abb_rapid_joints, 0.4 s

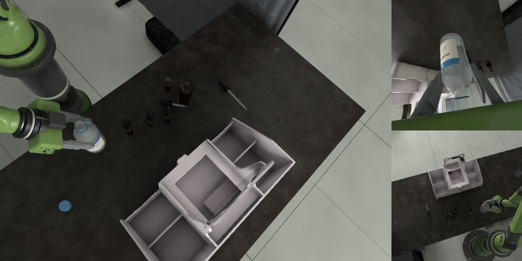R joints 34 36 144 -82 -44 12, 277 -11 123, 31 53 -79, -86 50 0, 56. Camera 573 -14 766, -18 31 -93, 69 72 11
MoveAbsJ [33.6,36.5,143.5,-82.1,-43.9,11.6], vmax, fine, tool0;
g_MoveTo 56.5;

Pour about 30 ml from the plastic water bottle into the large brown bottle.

MoveAbsJ [31.2,35.8,143.6,-86.9,-44.1,23.2], vmax, fine, tool0;
g_MoveTo 47.6;
